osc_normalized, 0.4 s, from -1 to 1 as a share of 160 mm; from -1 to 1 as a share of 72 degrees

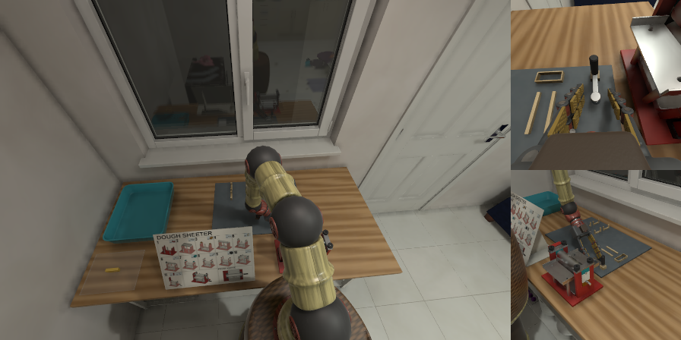R 466 -268 45, -28 -65 -71, -92 40 0, 51. Base. Camera 51 153 1094, 60 -31 -74, -46 -89 0

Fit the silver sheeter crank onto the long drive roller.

[-0.002, -0.004, -0.030, 0.000, 0.000, 0.000, 0.43, 0.000, 0.000, 0.000]
